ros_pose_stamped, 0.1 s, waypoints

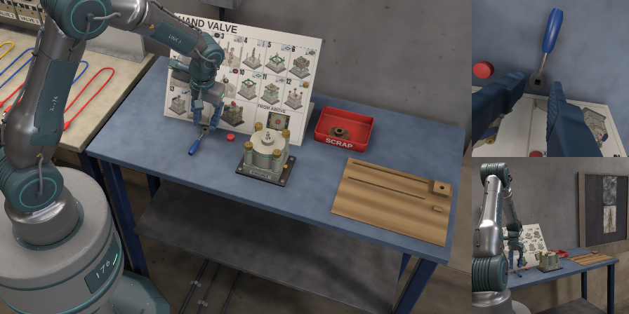R 256 432 44, -13 -1 -99, -99 1 13, 34. Base. Camera 730 -508 1055, -24 62 -75, 94 35 -1
pose: {position: {x: 0.2559, y: 0.4321, z: 0.0442}, orientation: {x: 0.701, y: -0.711, z: -0.043, w: 0.048}}
gripper: {position: 0.0339}
base: {forward: 0.0000, left: 0.0000, turn_left: 0.000}

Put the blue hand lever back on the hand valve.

pose: {position: {x: 0.2558, y: 0.4320, z: 0.0445}, orientation: {x: 0.701, y: -0.710, z: -0.043, w: 0.048}}
base: {forward: 0.0000, left: -0.0005, turn_left: 0.000}
